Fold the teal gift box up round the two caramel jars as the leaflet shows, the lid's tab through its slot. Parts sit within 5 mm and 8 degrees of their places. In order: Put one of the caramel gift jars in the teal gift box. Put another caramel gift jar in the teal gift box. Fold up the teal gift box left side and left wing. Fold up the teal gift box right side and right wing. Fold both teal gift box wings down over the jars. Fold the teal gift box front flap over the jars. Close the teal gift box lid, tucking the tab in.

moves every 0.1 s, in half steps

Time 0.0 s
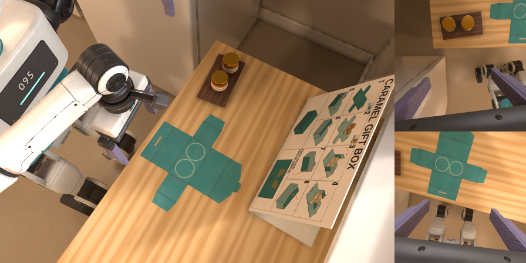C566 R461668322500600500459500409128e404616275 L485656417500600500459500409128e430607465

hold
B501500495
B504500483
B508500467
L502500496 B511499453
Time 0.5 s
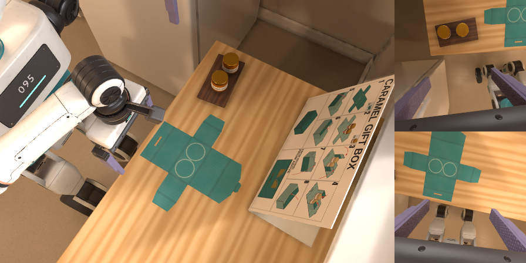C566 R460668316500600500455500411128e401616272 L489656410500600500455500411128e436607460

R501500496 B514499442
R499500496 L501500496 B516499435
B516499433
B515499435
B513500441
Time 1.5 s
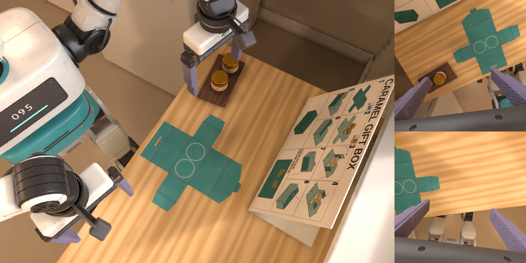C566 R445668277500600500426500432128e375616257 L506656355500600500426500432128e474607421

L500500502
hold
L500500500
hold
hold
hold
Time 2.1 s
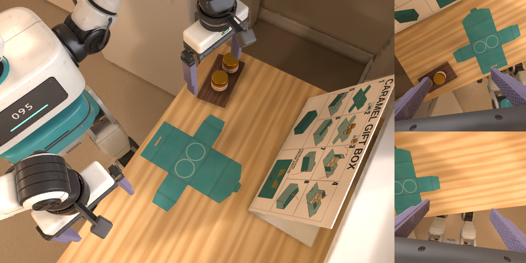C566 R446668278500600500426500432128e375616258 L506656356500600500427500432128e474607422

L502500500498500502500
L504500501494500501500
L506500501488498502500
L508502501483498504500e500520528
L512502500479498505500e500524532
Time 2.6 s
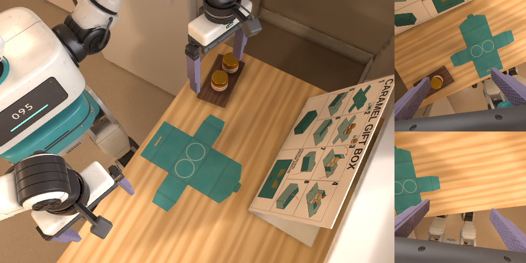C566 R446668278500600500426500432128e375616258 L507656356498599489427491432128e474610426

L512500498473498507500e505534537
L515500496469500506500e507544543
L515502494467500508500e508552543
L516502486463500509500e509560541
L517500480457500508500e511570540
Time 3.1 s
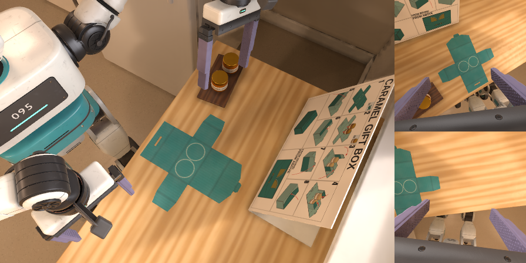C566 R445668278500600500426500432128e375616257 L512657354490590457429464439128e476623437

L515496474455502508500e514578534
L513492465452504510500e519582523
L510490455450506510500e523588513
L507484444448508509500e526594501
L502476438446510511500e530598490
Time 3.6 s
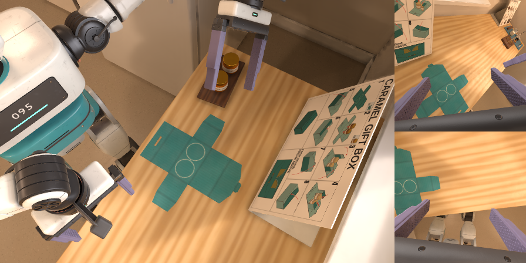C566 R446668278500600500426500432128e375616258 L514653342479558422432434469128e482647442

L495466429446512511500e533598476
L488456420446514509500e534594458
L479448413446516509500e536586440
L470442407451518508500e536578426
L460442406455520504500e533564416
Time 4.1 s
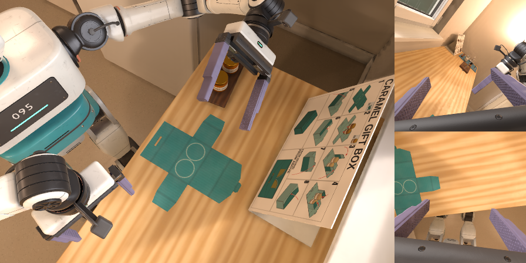C566 R446668278500600500426500432128e375616258 L508640318462513408437424515128e491672428

L446454400460524497500e533548401
L435484391472526484500e530530395
L426526386484528468500e524516392
L425570394496528451500e519498398
L433606411506528440500e513486415
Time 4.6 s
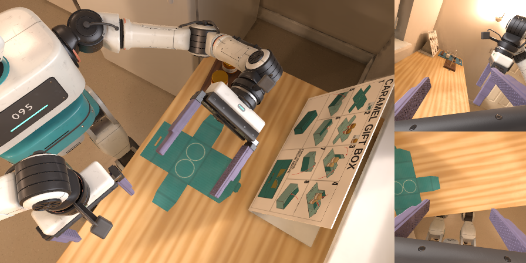C566 R446668278500600500426500432128e375616258 L489646288440513421428449546128e499679399

L444624432512528435500e509476427
L460630452516530436500e504474436
L474626470518532438500e501472442
L484616484518532440500e501470448
L495600493517532446500e498470453
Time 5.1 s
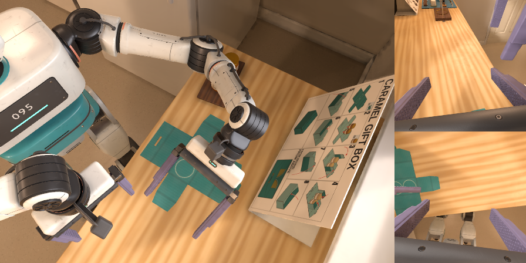C566 R446668278500600500426500432128e375616258 L480679278441560446426486565128e500672381

L504584502519530450500e497466459
L511572507518528456500e496466465
L517558510517524462500
L519544512514520468500
L517532512512518473500
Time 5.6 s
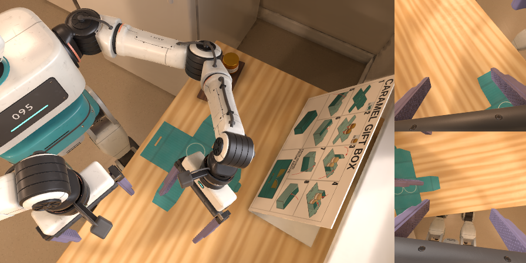C566 R446668278500600500426500432128e375616258 L484696280458585470441500581128e499664371

L515522510511514479500
L511514506508508487500e497484492
L506508503503504492500
hold
hold
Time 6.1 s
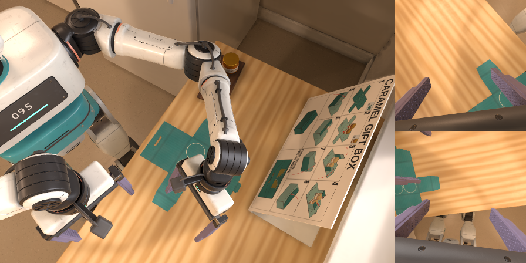C566 R446668278500600500426500432128e375616257 L486699282464590476446501584128e499662368

hold
B500500503
B500500510
B500500521
R502500502 L502500502 B500500533
B500500543
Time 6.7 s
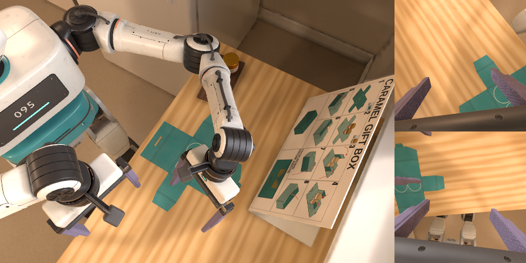C566 R450668282500600500431500428128e381616258 L490698289466590474441501581128e498662376

L502500502 B500500552
B500500559
B500500566
R502500502 L500500502 B500500571
B500500574
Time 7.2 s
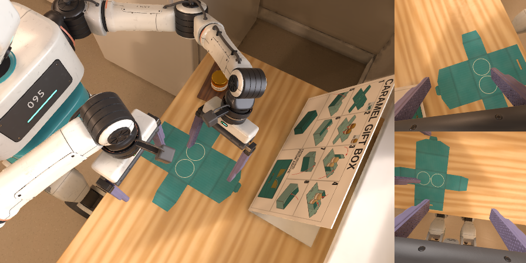C566 R467668303500600500450500414128e405616263 L504698319473590466424501565128e490662406

B500500576
L500500500 B500500576
B500500574
B500500571
B500500566
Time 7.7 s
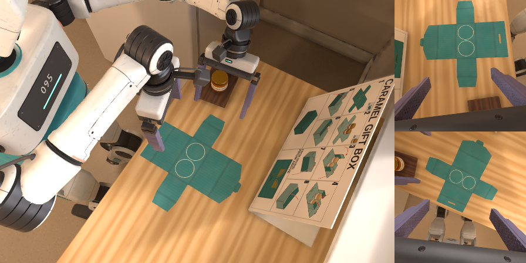C566 R479668333500600500477500403128e431616277 L510699359483590460408501540128e472662438

B500500560
B500500552
R500500498 L500500498 B500500543
B500500533
L500500498 B500500522
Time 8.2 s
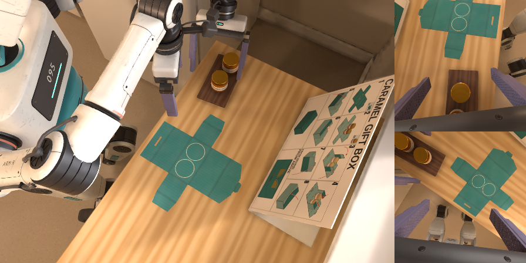C566 R482668354500600499495499400128e446616290 L507699385491590457403501522128e456662455

R500500498 L500500498 B500500511
R501500496 L501500496
hold
hold
hold
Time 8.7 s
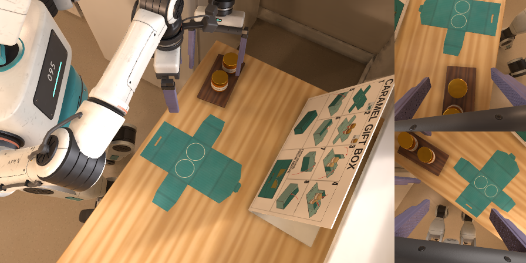C566 R482668355500600500497500400128e447616291 L507699387492590457402501521128e454662456

R495516477504522502460 L518506502508500499460
R488532452506546503460 L536514503516500498460
R486540438508558503460 L531530498516500498460
R484542435509562505500 L516540500
R484542437509562507500e474512418 L506528501502500498500
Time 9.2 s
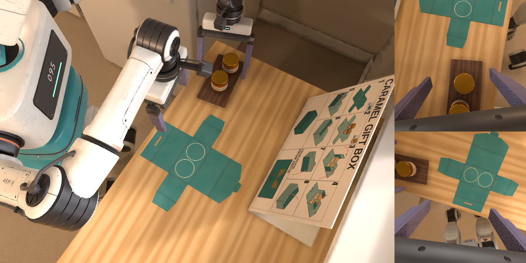C566 R479676343499600506457505410113e444619273 L513704387493594466402500521111e457661450

R486542438507562507472e468510423 L502508500500500500469
R486540436507562505500
R486542436507562505500
R486544434509564505500
R487544432509564505500
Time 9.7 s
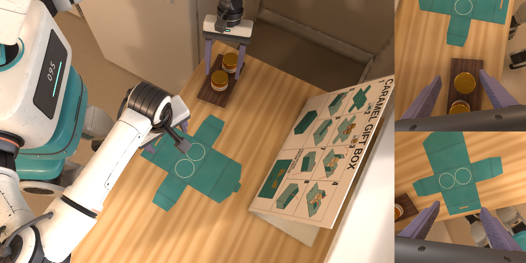C566 R475689325500599515413508451085e434624252 L513705387493594466402500521080e457661450

R487546430507564505500e446526435
R487546432507562505500e443526440
R486548434507562505500e443530444
R488552434507564505500
R489558432507564505500
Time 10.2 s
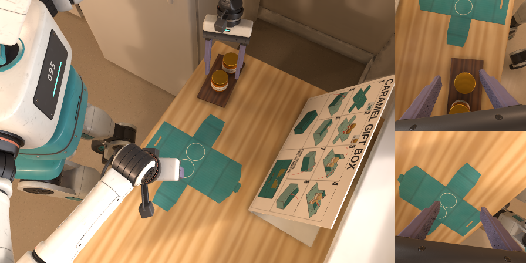C566 R472702306507598521401505512085e418633235 L513705387493594466402500521080e457661450

R489562432507560505500
R489558442507552505500
R492548457506542503500
R495526475502524502500
hold
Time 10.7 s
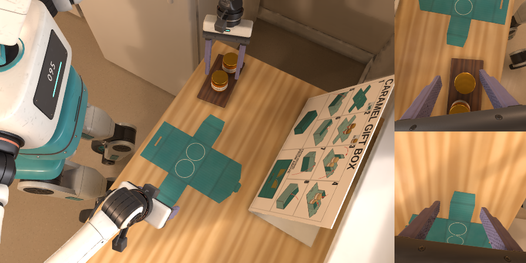C566 R469715292514596523415500553085e405644226 L513705387493594466402500521080e457661450

R500500498
hold
hold
hold
L494522503
L489546507
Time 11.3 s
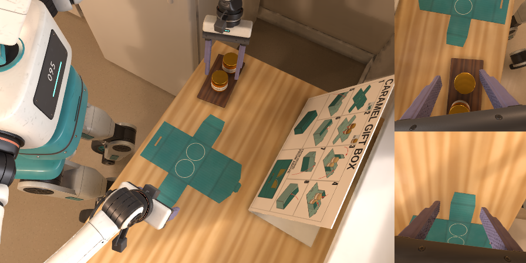C566 R469715292513597522415500553085e406644226 L512707387493594466402500521080e457663450

L493560507
L498564504
L498560502
L498550500e495516505
L500528500
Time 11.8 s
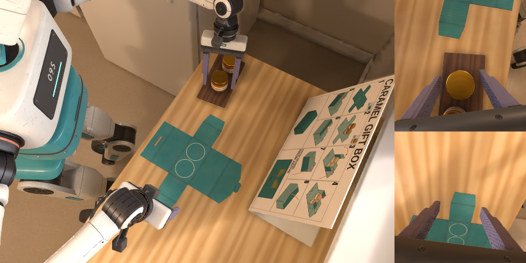C566 R469716292513597522415500553085e406644226 L511723388493594466402500521080e455670453

L500508500
hold
L500500500500500500460
L500500500500500500460
L500500500500500500460
hold
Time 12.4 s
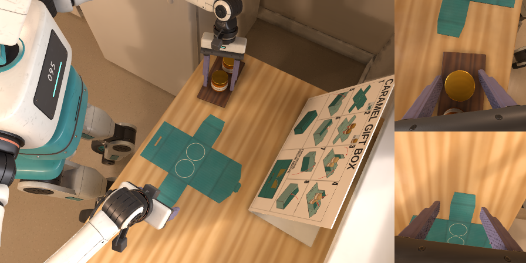C566 R469715292513597522415500553085e406644226 L511724388493594466402500521065e455670453

L500500500500500500460
L500500500500500500460
L500500500500500500490
L500500500500500500490
L500500500500500500490
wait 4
L496474487
L488452468
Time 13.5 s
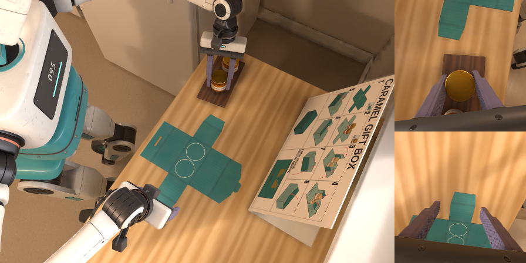C566 R469716292513597522415500553085e406644226 L511721386493594466402500520052e455670453

L473458432
L460480400
L456494387
L454498385500500500500e520498442
L452500385e518496438
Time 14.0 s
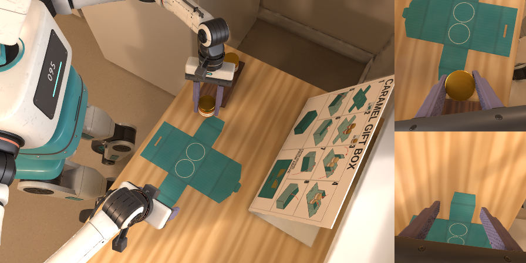C566 R469715292513597522415500553085e406644226 L501717361493594467402500521052e460668441

L452500385e517496430
L452502385
L456500387
L459504396
L462508406
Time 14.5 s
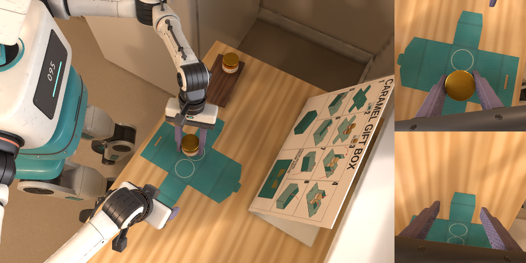C566 R469715292513597522415500553085e406644226 L487718327493594467402499521052e463668420

L468512423
L477512443
L488508470
L497502492
hold
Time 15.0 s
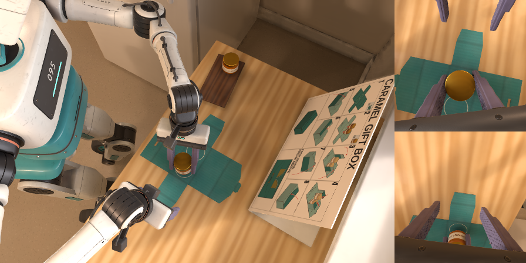C566 R469715292513597522415500553085e406644226 L483720317493594467402500520052e462669409

hold
L500516502
L501530504e499510506
L501526504e499508508
L500514502500500500520e500506502
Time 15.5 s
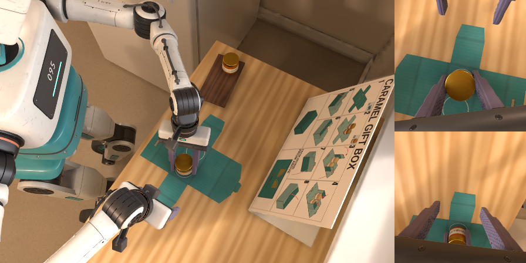C566 R469715292513597522415500553085e406644226 L483725318493594466402500520052e462671410

L498506500e500502500
L500502500
hold
hold
L500500500
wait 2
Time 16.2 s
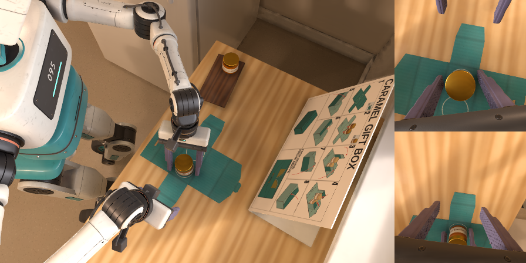C566 R469715292513597522415500553085e406644226 L483726318493594467402500520072e462671410

L500470500
L501442504
L511430526
L522434551
L536458579
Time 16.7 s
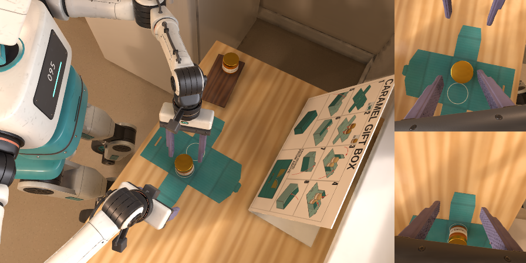C566 R469715292513597522415500553085e406644226 L487711325493594466402500521072e463665414

L543486600
L546500609e495502584
L548500611e492496580
L548500609
L548500609500500500508
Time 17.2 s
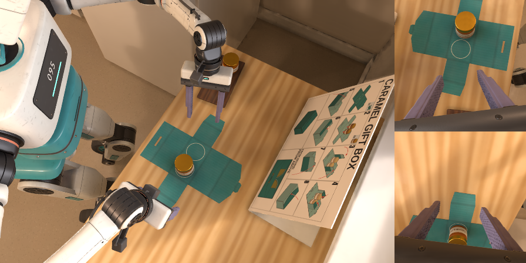C566 R469715292513597522415500553085e406644226 L500710356493594466402500521072e462665436

L546500611
L546500609
L546500609
L548500609
L548500609e488486531
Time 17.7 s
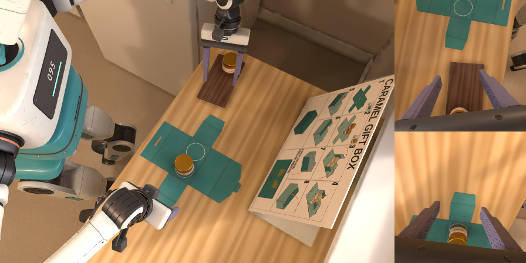C566 R469715292513597522415500553085e406644226 L513710387493594466402500521080e457665449

L545500607e493484521
L541498592e496484512
L531500571
R500500500 L517500539
hold
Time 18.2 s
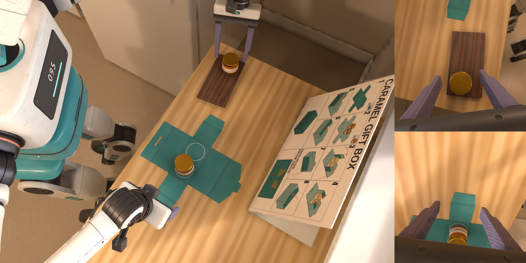C566 R469715292513597522415500553085e406645226 L521710406493594466402500521080e456662453

hold
hold
hold
hold
L500518500
L502536500
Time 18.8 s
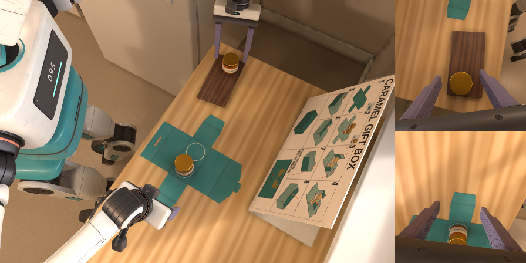C566 R469715292513597522415500553085e406645226 L521711405493594466402500520080e456662453

L502548500
L500550500
L500546500
L500536500
L502520500
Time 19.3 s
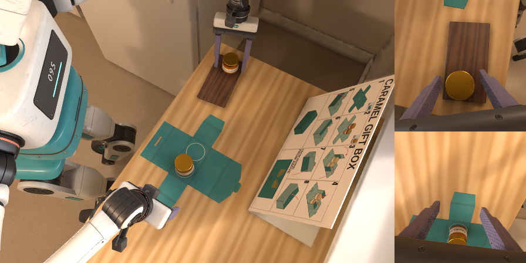C566 R469716292513597522415500553085e406645226 L521723405493594466402500520080e455668453

hold
L500500500
L500500500502500500460
L500500500500500500460
L500498500500500500460
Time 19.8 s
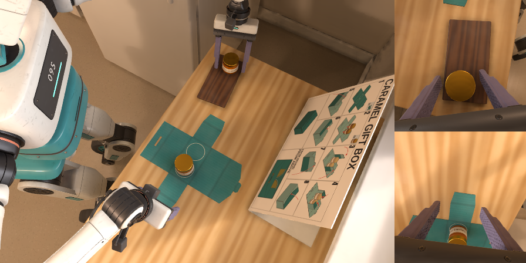C566 R469716292513597522415500553085e406645226 L521724405493594466402500521080e455669453

hold
L500500500500500500460
L500500500500500500490
L500500500500500500490
L500500500500500500490
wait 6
L495478489
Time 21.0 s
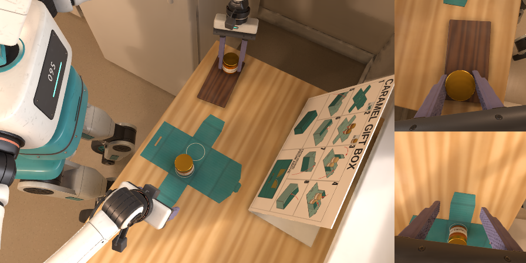C566 R469715292513597522415500553085e406645226 L521724406493594467402500520052e455669453

L489456474
L477458443
L465476413e506494489
L461490398e509500479
L459496394e510504473
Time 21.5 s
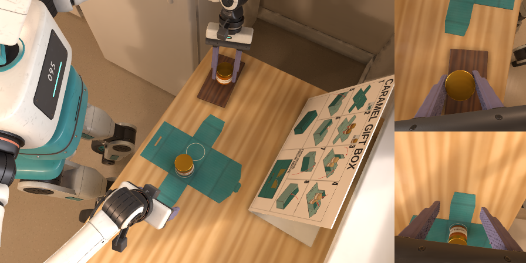C566 R469715292513597522415500553085e406644226 L514717388493594467402500520052e457667450

L457500394
L457500396
L457498396
L457498394
L457500396e513498443
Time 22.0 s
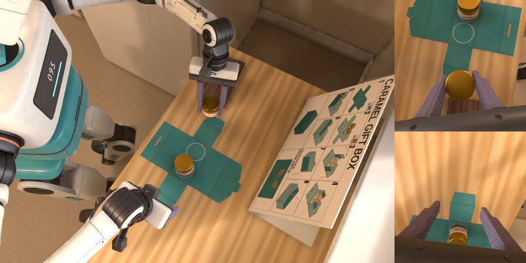C566 R469716292513597522415500553085e406644226 L502717358493594467402500520052e461668437

L457502398e512496439
L464506407e508500440
L468510419
L474514436
L480514451
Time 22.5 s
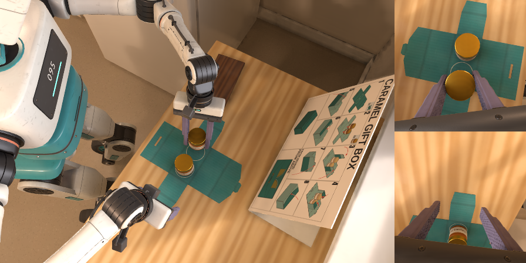C566 R469716292513597522415500553085e406644226 L493719334493594467402500520052e463669422

L489508472
hold
hold
hold
L500516502
